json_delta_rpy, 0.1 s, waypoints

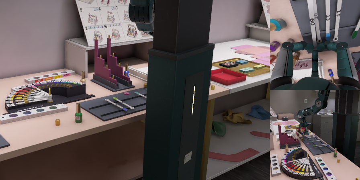R 152 -340 38, 2 3 -100, 78 62 4, 10, tips 0 -13 136, 12 7 136, -11 7 136. Base. Camera -746 1039 564, 58 -74 -33, -78 -63 4

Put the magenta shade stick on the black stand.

{"arm": {"position": {"x": 16.8, "y": 51.3, "z": 4.3}, "rotation": {"roll": -0.3, "pitch": -0.2, "yaw": -17.7}, "grip": 0.00, "thumb": {"thumb_x": 0.0, "thumb_y": 2.3, "thumb_z": -1.5}, "index": {"index_x": -3.7, "index_y": -2.8, "index_z": -2.9}, "middle": {"middle_x": 3.6, "middle_y": -2.3, "middle_z": -2.7}}, "base": {"forward": -0.4, "left": 0.0, "turn_left": 0.0}}
